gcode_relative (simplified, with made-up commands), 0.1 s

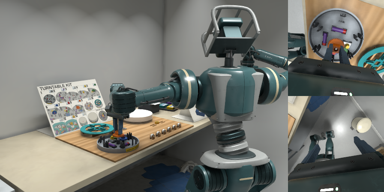R 307 -293 263, -1 0 -100, 0 -100 0, 110. L 206 480 83, 0 0 -100, 81 59 0, 21. Base. Camera -1096 687 531, 95 -25 -20, -25 -97 1

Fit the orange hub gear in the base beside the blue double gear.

T2 G91 G1 X0.1 Y-0.1 Z-0.9 A0.0 B0.0 C0.0 S0.0
